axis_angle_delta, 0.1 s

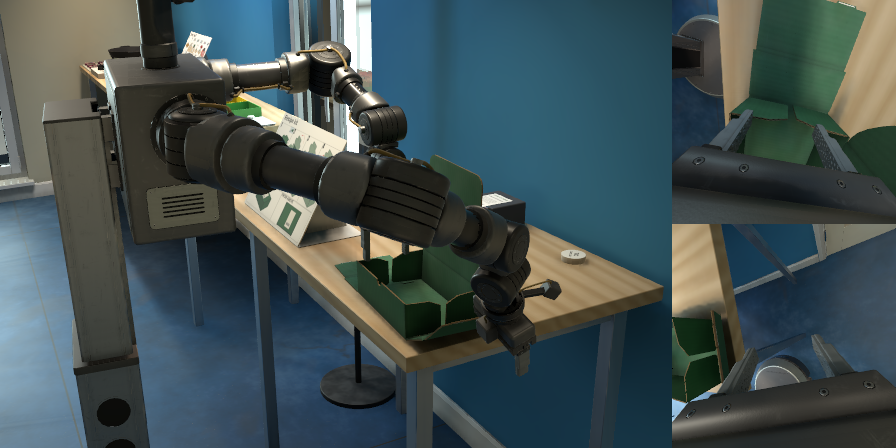R 547 -393 61, 30 36 -88, 16 -93 -32, 75. L 502 54 88, 0 0 -100, 100 4 0, 84. Base. Camera -93 -1437 739, 29 89 -34, 95 -32 -3

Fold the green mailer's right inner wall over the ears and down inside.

right position: 0.2 0.0 -0.1; rotation: 0.13 0.98 0.17 0.1
left position: 0.1 0.1 -0.8; rotation: 0.78 -0.29 0.56 0.1; gripper: 8.4
base: 0.0 0.0 0.0
